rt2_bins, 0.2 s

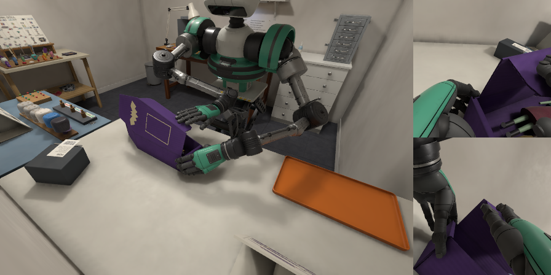R 480 95 866, 63 -22 -74, 76 2 64, 33, tips 56 104 75, 27 148 89, 4 156 99, -18 147 96, -40 123 85. L 556 135 834, -15 -79 -59, -98 19 0, 91, tips 15 13 121, 21 -93 126, 4 -92 126, -13 -89 122, -28 -91 109. Base. Camera 917 463 1272, -66 -47 -59, -60 80 3

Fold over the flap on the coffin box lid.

0 122 128 129 127 150 127 174 128 128 128 128 127 130 128 128 128 128 128 128 128 128 128 128 128 128 128 128 128 52 128 128 128 128 128 128 128 128 128 128 128 128 128 128 128 128 128 128
